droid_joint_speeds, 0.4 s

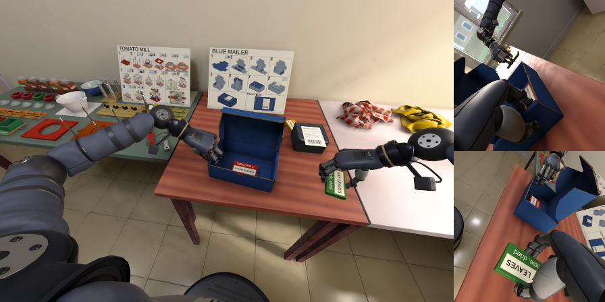R joints 99 61 -109 100 124 -53 -57, 502 -226 76, 1 1 -100, 15 99 1, 52, tips 15 11 125, 24 78 126, 6 78 126, -10 41 61, -22 40 55. L joints 51 59 -55 102 115 -62 -74, 487 178 61, 18 -27 -95, 14 96 -25, 12, tips 14 -30 124, 23 -58 125, 2 -57 124, -10 -43 56, -22 -42 51. Torso joints 611. Base. Camera 127 22 523, 66 19 -73, 28 -96 0

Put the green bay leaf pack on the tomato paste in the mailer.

[0.35, 0.03, -0.24, 0.69, -0.91, 0.54, 1.70, 0.61, 0.000, 0.000, 0.000, 0.000, 0.000, 0.000, 0.000, 0.000, 0.000, 0.000, 0.000, 0.000, 0.000, 0.000, 0.000, 0.09, 0.18, 0.09, 0.17, 0.01, 0.08, 0.51, 0.70, 0.002, 0.010, -0.001, 0.002, -0.021, -0.002, 0.010, -0.023, 0.000, 0.001, 0.004, 0.018, 0.001, 0.006, 0.014, 0.000, 0.000, 0.000, 0.000]
